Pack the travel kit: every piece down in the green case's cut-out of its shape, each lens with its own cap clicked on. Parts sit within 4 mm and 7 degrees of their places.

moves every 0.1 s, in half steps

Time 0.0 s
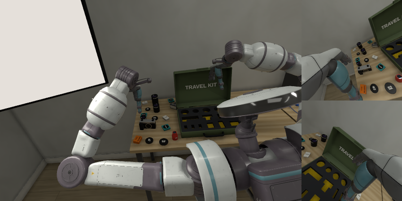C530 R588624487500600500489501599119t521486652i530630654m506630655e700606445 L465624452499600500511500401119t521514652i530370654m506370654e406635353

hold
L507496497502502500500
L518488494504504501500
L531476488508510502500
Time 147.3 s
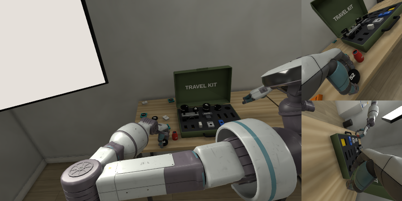C530 R647671492482579558405500470023t522528653i523588655m509554592e765633397 L495694444501600502460503409055t521486653i534412655m509410655e434611321

L500482500t503463493i498515496m499517495
L500458502t503460492i498517496m499518495
L505438507i498518496m499519494
L517426524500498500500
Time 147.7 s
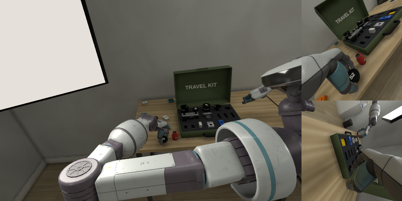C530 R647671492482579558405500470023t522528653i523588655m509554592e765633397 L495686445501600503460503409051t522482653i534412654m509411655e434608320

L531424544i497519495
L547432566500496500500t503461491
L560444583500496500500e507620610
L564456590500496500500e519616631
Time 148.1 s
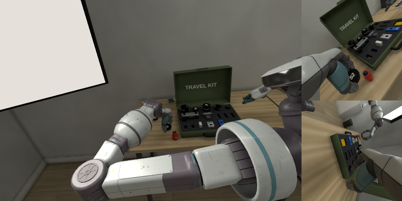C530 R647671492482579558405500470023t522528653i523588655m509554592e765633397 L504671457502600503462503408051t522483653i534412654m509411655e434627335

L568462593500496500500e529600637
L570470593500496500500
L573472596502496502500
L574474600502494502500
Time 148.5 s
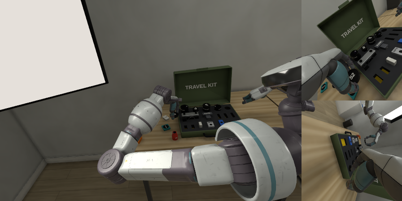C530 R647671492482579558404500470023t522528653i523588655m509554592e765633398 L519664478502600503465503406051t522483653i533412654m509411655e443646366

L574474602502494500500
L571482597502496500500
L568494591502496500500
L554510571502496500500e550510572
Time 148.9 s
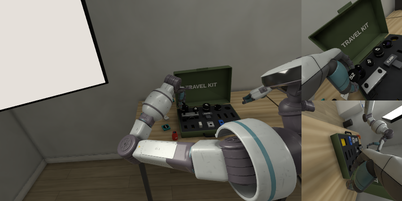C530 R647671492482579558404500470023t522528653i523588655m509554592e765633398 L535660499502600502469503405051t522483653i533412654m509411655e458652393

L536530549
L517536526504498501500
L503534507t502461491
L498520500
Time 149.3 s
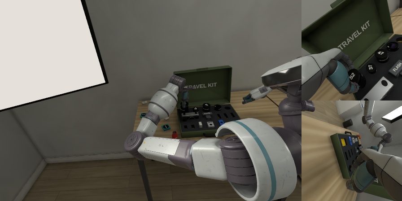C530 R647671492482579558405500470023t522528653i523588655m509554592e765633397 L540666506501600503470504405051t522483653i533412654m509411655e462655398

L500512500
L500506500
hold
hold
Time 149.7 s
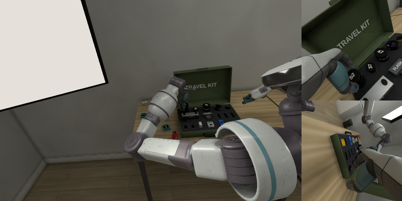C530 R647671492482579558405500470023t522528653i523588655m509554592e765633397 L540667506501600504470504405051t521483653i533412654m509411655e462656397

hold
hold
L502504502500500502500
L501508504
L501508504500500502500
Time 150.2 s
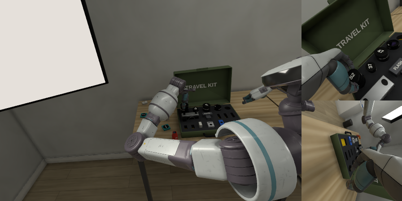C530 R647671492482579558405500470023t522528653i523588655m509554592e765633397 L540668507500600504470504405051t521483653i533412654m509411655e463656398

L502508502500500502500
L500510502
L500512500
L500516500
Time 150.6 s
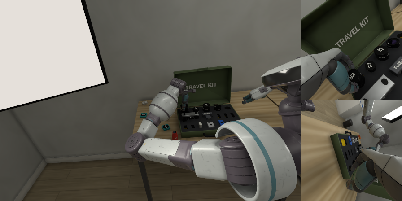C530 R647671492482579558405500470023t522528653i523588655m509554592e765633397 L540670507499600504470503405051t521482653i533412654m509411655e463657398

L500520500
L500528500
L500532500500500502500
L498532500
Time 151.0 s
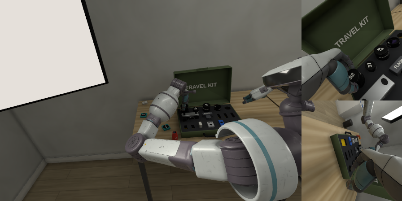C530 R647671491482579558405500470023t522528653i523588655m509554592e765633397 L540671507499600504470504405051t520482653i533412654m509411654e463657398

R499502504
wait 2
L498518500
L498504500
L498496500
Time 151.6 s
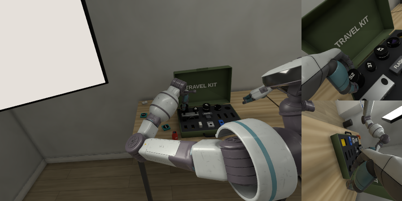C530 R647671492482579558405500470023t522528653i523588655m509554592e765633397 L540671507499600504470503405051t520482653i533412654m509411655e463657398

L498488500
L498486500
L500488500
hold
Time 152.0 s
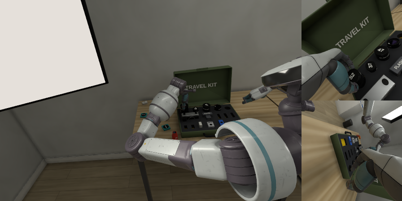C530 R647671492482579558405500470023t522528653i523588655m509554592e765633397 L540669507499600504470503405051t520482653i533412654m509411655e463656398

hold
hold
L500506500t502480497i499509498m500510497
L500510498t499500500i500501500m500501500
L500508498t500501500i500499500m500499500
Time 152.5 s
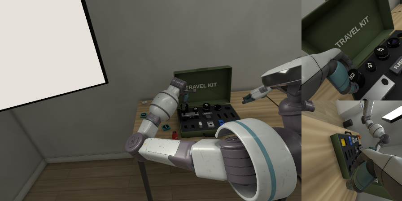C530 R647671492482579558405500470023t522528653i523588655m509554592e765633397 L540670507499600504470503405052t521483653i534411654m509411655e463657398

hold
Lt500500499i500499500m500499500
Li500499500m500499500
Lt500504500i500495500m500495500
L500498500t500505500i499489500m500489499
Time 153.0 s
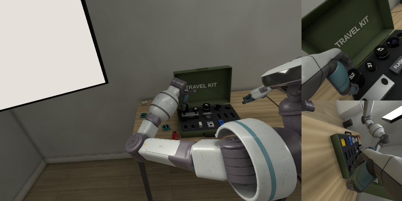C530 R647671492482579558405500470023t522528653i523588655m509554592e765633397 L540671507499600504470503405060t521487653i534407655m509406655e463657398

L498484500t500507500i500486499m500487499
L497470497t501503500i500491500m500491500
L488464487500502500500t501500500e485478495
L479466475500504500500t501498500
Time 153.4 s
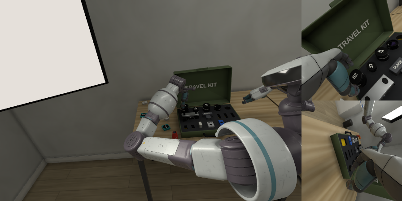C530 R647671492482579558405500470023t522528653i523588655m509554592e765633397 L538664505498600504469503405075t521490653i534396655m509395655e462654398

L462472457500506498500
L445482443498510498500
L421492442498514498500m500501500
L400500454498516498500
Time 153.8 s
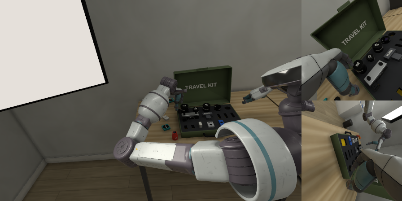C530 R647671492482579558405500470023t522528653i523588655m509554592e765633397 L524661494500600504461504408073t522489653i534396655m509395655e452650385

L386502486498520498500
L383502520498522500500
L387504547498520500500e495486497
L393510561498518498500e506492520
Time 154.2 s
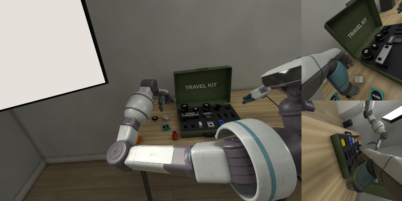C530 R647671492482579558405500470023t522528653i523588655m509554592e765633397 L500661499501600503447504415073t522489653i534396655m509396655e447647376

L399528560500518500500e512500529
L408548554500516500500
L432572540500512500500
L460588526502508502500
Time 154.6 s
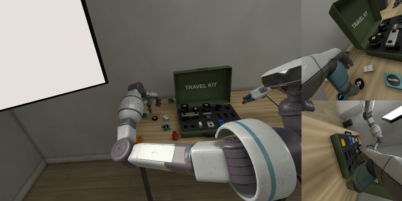C530 R647671492482579558405500470023t522528653i523588655m509554592e765633397 L482674510503600503438504422073t522489653i534396655m509396655e450649382

L483584511
L495566503
L500546500
L502530498
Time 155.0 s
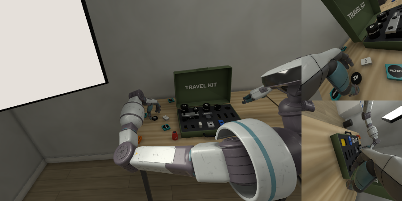C530 R647671492482579558405500470023t522528653i523588655m509554592e765633397 L481687511502600503437504422073t522489653i534396655m509396655e452654381

L500516500
L500506500
L500502500
hold
hold
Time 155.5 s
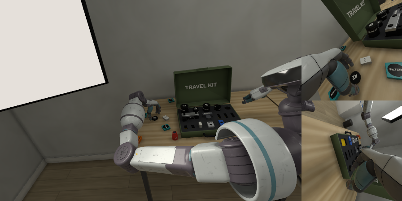C530 R647671492482579558405500470023t522528653i523588655m509554592e765633397 L481688511502600503437504422073t522489653i534396655m509396655e452655381

L500510500t500497501i500502500m500502500
L500522498t500494501i500505500m500505500
L500528498t500494500
L500524500i500505500m500505500
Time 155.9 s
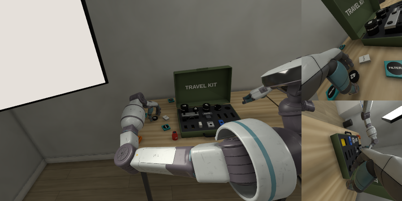C530 R647671492482579558405500470023t522528653i523588655m509554592e765633397 L481692510502600503437504422065t522484654i534400655m509400655e452657380

L500516500t500497500i500505500m500506500
L500508500t499496500i500505500m500506500
L500506500498500500500i500505500m500506500
Lt500496500i500505500m500506500
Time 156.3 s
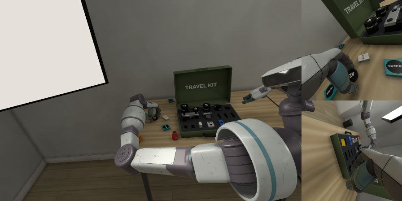C530 R647671492482579558405500470023t522528653i523588655m509554592e765633397 L481694510502600503437503422056t521482653i534405655m509406655e453657381

Lt500496500i500505500m500506500
Lt500495500i500505500m500506500
Lt500495500i500505500m500506500
Lt500494500i500505500m501506500
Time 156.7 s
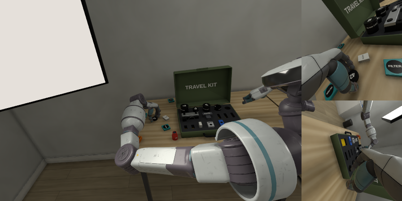C530 R647671492482579558405500470023t522528653i523588655m509554592e765633397 L481694510502600502437503422048t521480653i534411655m509414655e453657381

Lt500494500i500505500m501506500
Lt500498500i500505500m500500499
Li500505500
L500504502t500491499i500503499m499505498
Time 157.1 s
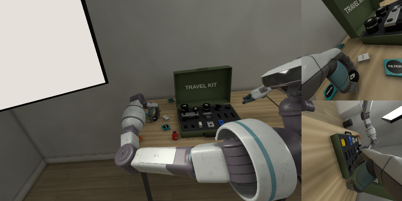C530 R647671492482579558405500470023t522528653i523588655m509554592e765633397 L481694510502600502437503422045t521481654i534416655m509415655e453657381

L500496502t501476496i499508498m500512497
L500484500t503463491i498514495m499518494
L500462500t503460489i498517495m499519493e492480500
L500438500i498518494m499520492
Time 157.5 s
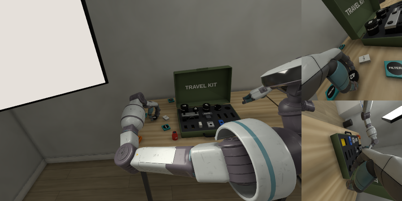C530 R647671492482579558405500470023t522528653i523588655m509554592e765633397 L481690511502600502437503422041t522478653i534417654m509417655e452655381

L504416499
L511404496
L526398491i497518495
L549400484
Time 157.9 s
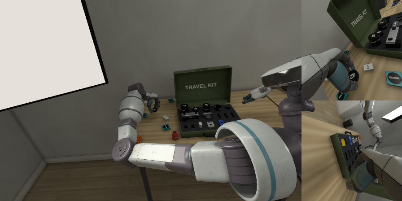C530 R647671492482579558405500470023t522528653i523588655m509554592e765633397 L484670509502600503437503422040t521478653i535417654m509417655e451649383

L578422472500498500500e492476500
L600452464500496500500
L612480465
L619494473500498498500
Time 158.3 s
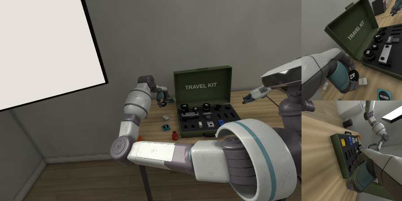C530 R647671492482579558405500470023t522528653i523588655m509554592e765633397 L504658502501600503439503421041t521477653i534417655m509417655e450646384

L623502482500496498500
L623502488
L624500494498498498500e533512548
L625500499498498498500e539510556
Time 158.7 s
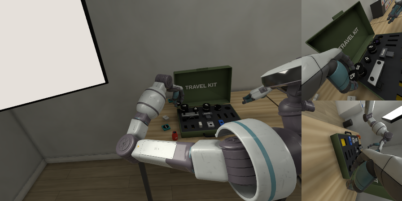C530 R647671492482579558405500470023t522528653i523588655m509554592e765633397 L531658499502600503441503419041t521477653i534417655m509417655e456650391

L624500504500498500500e548512564
L623500508500498500500e553514567
L625500511500496498500
L625500511
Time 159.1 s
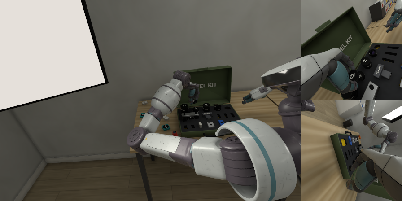C530 R647671492482579558405500470023t522528653i523588655m509554592e765633397 L558658500502600503443503418041t521477653i534417655m509417655e467653406

L623502508500498500500
L621502510500496500500
L617510509
L611520508502498500500e569508550
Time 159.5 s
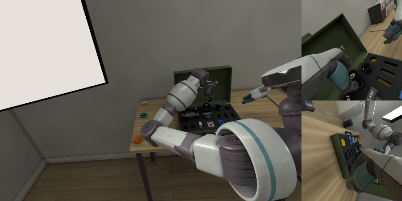C530 R647671492482579558405500470023t522528653i523588655m509554592e765633397 L585659503502600502445503416041t521477653i534417655m509417655e484655421

L591530505502498500500
L567536504
L536542502
L514540501t504462490m499521492
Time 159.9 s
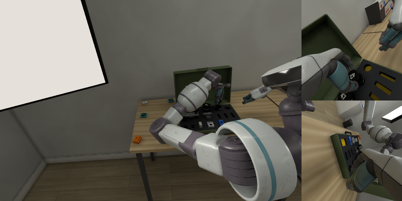C530 R647671492482579558405500470023t522528653i523588655m509554592e765633397 L600667504502600503446503416041t521477653i534417655m509417655e494659426

L504534501
L502526498
L500516500
L500508500
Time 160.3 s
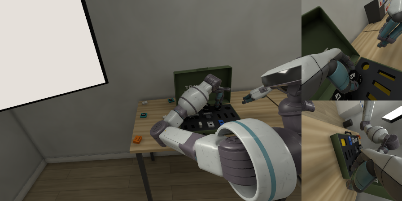C530 R647671492482579558405500470023t522528653i523588655m509554592e765633397 L601673504502600503446504416041t522478653i534417655m509417655e494662424

hold
hold
hold
L500502502
L501504506
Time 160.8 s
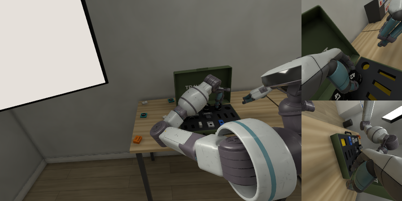C530 R647671492482579558405500470023t522528653i523588655m509554592e765633397 L601673504502600503446504416041t522478653i534417655m509417655e494662424

L501506506
L501506504502498502500
L502508502
L502510500500500500500
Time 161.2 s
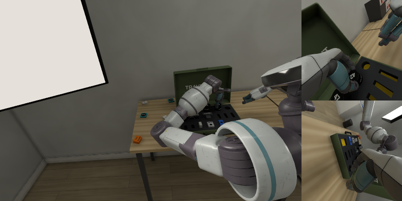C530 R647671492482579558405500470023t522528653i523588655m509554592e765633397 L601675505501600504447504415041t522478653i534417655m509417655e495663424

L500518500
L498522500
L498522500
L500528502
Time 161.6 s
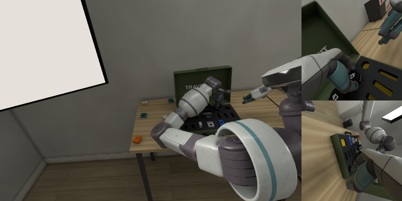C530 R647670491482579558405500470023t522528653i523588655m509554592e765633397 L601676505502600504447504416040t522478653i534417655m509417655e495664424

L500530502
hold
hold
L500514502
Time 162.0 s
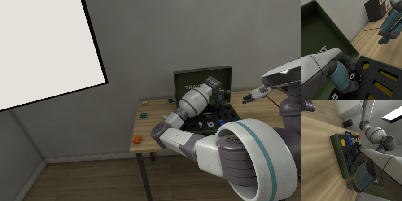C530 R647671491482579558405500470023t522528653i523588655m509554592e765633397 L601677505502600504447504416040t522478653i534417655m509417654e495664424

L500502502e495490503
L500492500e495490503
L498484500
L500484500
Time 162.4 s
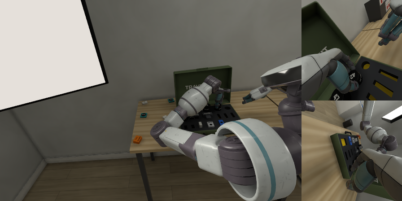C530 R647671492482579558405500470023t522528653i523588655m509554592e765633397 L601675505501600503447504416041t523478654i534417655m509417655e495662424

L500490500t502461489m499519492
hold
hold
hold
hold
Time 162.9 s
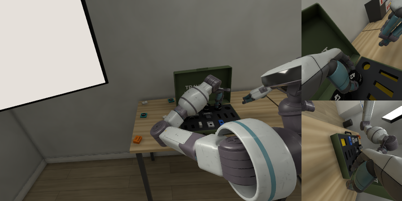C530 R647671492482579558405500470023t522528653i523588655m509554592e765633397 L601674505501600503447504416041t522478653i534417655m509417655e495662425

Rt500496500i499504500 L500506498t501480497i499509498m499510497
Rt500493500i499507500 L500512500t501500500i500501500m500501500
Rt500490500i499510500 Lt500501500i500499500m500499500
Rt500489500i499511500 L500502500
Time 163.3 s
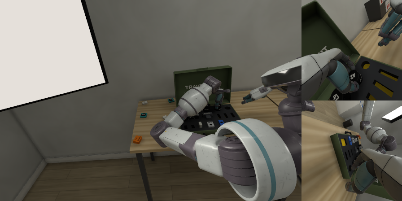C530 R647671492482579558405500470034t521520653i522596655m509554593e765633397 L601676505501600503447504416045t523481654i535415655m509416655e495663424

Rt500489500i500511500 Lt500499500i500499500m500499500
Lt500500499i500499500m500499500
Ri500504500 Lt500503499i500495499m500495499
L500496500t499505499i499489499m500488499
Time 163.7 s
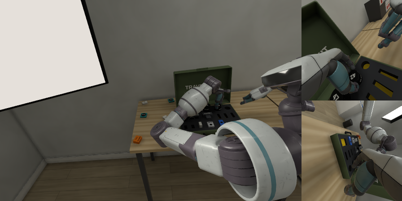C530 R647671492482579558405500470048t521511653i522605655m509554593e765633397 L601676505501600504447504416049t522482653i535412654m509413655e495663424

L500484500t499507500i499488500m500487500
R500498500 L496468499t499507500i499488500m500488500
R494486499 L483454494t499508500i500489500m500490500
R484476497 L464446488t500506500i500491500m500491500
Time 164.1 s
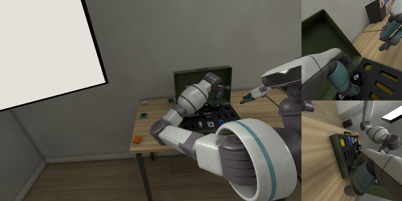C530 R646669492482579558404500470048t521511653i521605655m509554592e765633398 L598668504501600504447504416073t521491653i534397654m509397655e494660425

R459474493 L433454477500498500500i500494500
R428478491e471516547 L406470469498496500500t500500501e428482456
R402486489e457526566 L387486465498496500500t500499500e415486439
R386492487500500500500e444534578 L379494461498496500500e412490426
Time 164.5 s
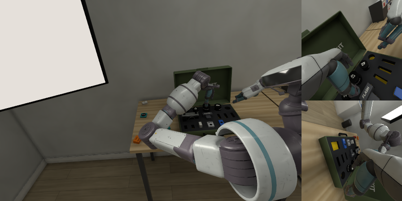C530 R629665490482579558405500470048t521511653i521605655m509554593e759636408 L577662497501600504449504414079t521492653i534393654m509393655e479656416

R381498484 L380502460498494500500e414492418
R381498484 L381504462
R381498484 L381506462498496502500
R381500484 L383504462498496502500
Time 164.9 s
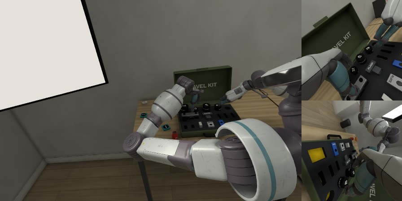C530 R603665486482580558405500470048t521511653i521605655m509554593e742645426 L551663489501600503452503412078t521492653i534393654m509393655e461654397

R381500484e406528576 L397504465498496500500
R381500484e403524571 L409504468498496500500
R383500485e398522566 L410504470498496500500
R383502485e393522559 L404504469500496500500
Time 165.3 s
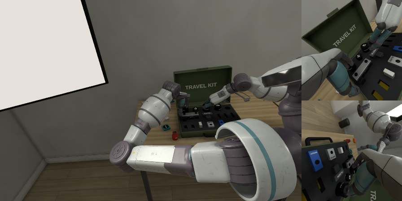C530 R577665483482579558405500470048t521511653i521605655m509554593e720651443 L531664482501600502454503411078t521492653i534393654m509393655e449650378

R381498484e390520554 L393504464500496500500
R381498484e385516549 L382502460498496500500
R381500484500500502500e384512542 L380504460498496500500
R381500484e384508534 L380504460500494502500
